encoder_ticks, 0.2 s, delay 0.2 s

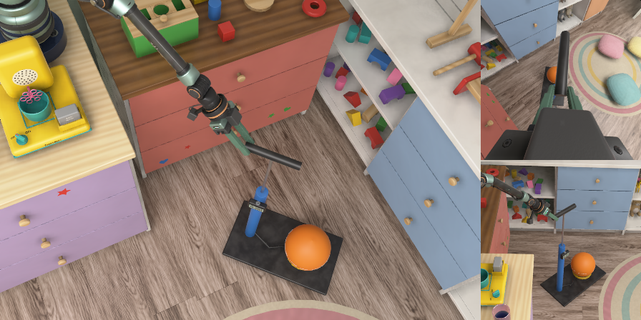R joints -38 73 63 5 -7, 529 410 691, 50 39 -77, 68 -73 8, 25. Camera 1046 34 1907, -36 25 -90, 44 89 7
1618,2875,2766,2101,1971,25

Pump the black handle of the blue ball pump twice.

1618,2999,2684,2058,1970,0
